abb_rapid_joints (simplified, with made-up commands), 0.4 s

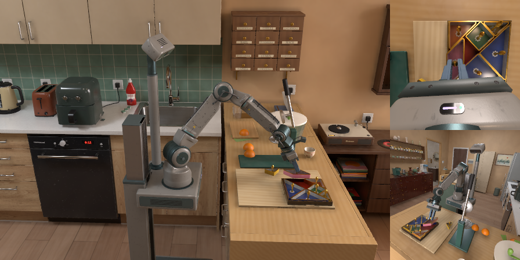R joints -35 37 -38 100 46 30 143, 670 80 114, 43 5 -90, 14 -99 1, 13. Torso joints 545. Base. Camera 319 -1724 1108, -9 91 -40, 100 9 -1
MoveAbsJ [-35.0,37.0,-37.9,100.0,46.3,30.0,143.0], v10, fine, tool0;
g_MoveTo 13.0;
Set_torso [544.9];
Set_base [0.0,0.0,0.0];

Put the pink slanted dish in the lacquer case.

MoveAbsJ [-32.6,39.6,-35.6,98.3,48.6,28.4,141.5], v60, fine, tool0;
g_MoveTo 0.0;
Set_base [0.1,0.0,0.0];
